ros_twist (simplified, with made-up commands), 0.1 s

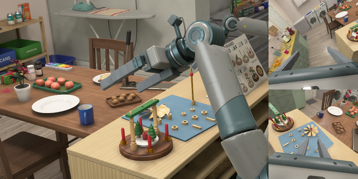R 661 -417 229, 60 37 -71, 49 -87 -3, 39. L 460 553 492, 86 1 -52, -21 -91 -36, 128. Base. Camera -105 1473 876, 47 -81 -35, -88 -47 -9

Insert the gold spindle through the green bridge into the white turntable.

right_twist: {linear: {x: -0.015, y: -0.109, z: -0.035}, angular: {x: -0.01, y: 0.01, z: -0.29}}
right_gripper: {position: 0.039}
left_twist: {linear: {x: 0.000, y: 0.000, z: 0.000}, angular: {x: 0.00, y: 0.00, z: 0.00}}
left_gripper: {position: 0.128}
cmd_vel: {linear: {x: 0.000, y: 0.000}, angular: {z: 0.00}}
